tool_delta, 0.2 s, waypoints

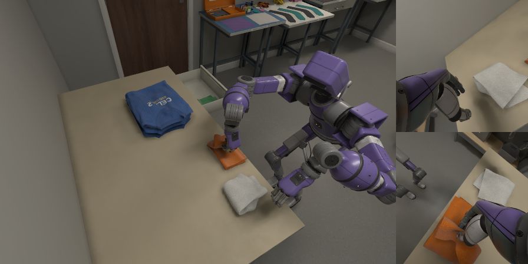R 155 825 711, -28 82 50, 39 57 -72, 5, tips 15 40 123, 21 59 125, 4 60 125, -13 55 122. L 322 764 405, 0 100 0, 88 0 48, 42, tips 15 -18 124, 21 -75 126, 4 -76 125, -13 -76 122. Base. Camera 1697, 1 73 69, 100 -2 0

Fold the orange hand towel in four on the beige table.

R500503499502500500495t502517493i499488495m500495498r500500500 L500500500500500500501t500500500i500500500m500500500r500500500 B500500500
